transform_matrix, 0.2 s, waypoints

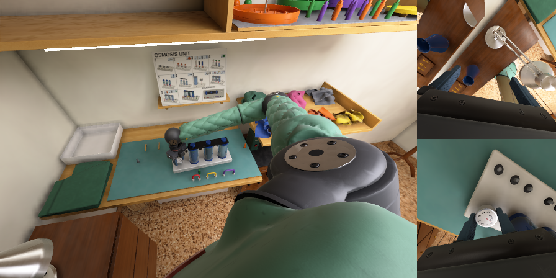R 637 -299 72, -1 0 -100, 21 -98 0, 44. L 470 496 513, 0 0 -100, 0 -100 0, 110. Base. Head -43 46. Camera 119 -53 840, 50 -47 -73, -68 -73 0
right matrix: 0.978 0.210 -0.006 0.637 0.210 -0.978 -0.001 -0.299 -0.006 0.000 -1.000 0.072; gripper: 0.044
left matrix: 1.000 0.004 -0.003 0.470 0.004 -1.000 -0.004 0.496 -0.003 0.004 -1.000 0.513; gripper: 0.110
base: 0.000 0.000 0.000
head: -0.746 0.808

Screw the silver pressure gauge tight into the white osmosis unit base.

right matrix: 0.653 0.757 -0.001 0.638 0.757 -0.653 -0.007 -0.299 -0.005 0.004 -1.000 0.073; gripper: 0.051
left matrix: 1.000 0.003 -0.002 0.470 0.003 -1.000 -0.002 0.496 -0.002 0.002 -1.000 0.513
head: -0.730 0.802
